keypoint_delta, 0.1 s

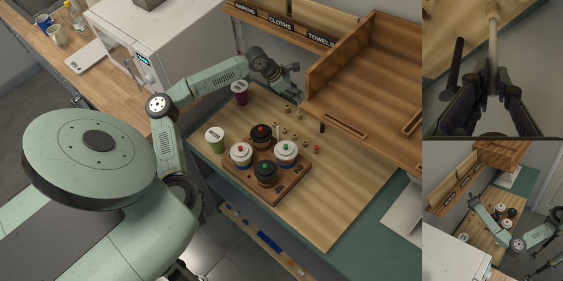R 132 978 876, 57 82 -3, 4 0 100, 10. Base. Camera 1128, -17 79 58, 98 21 0

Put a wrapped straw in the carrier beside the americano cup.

R500488500500500510500500490
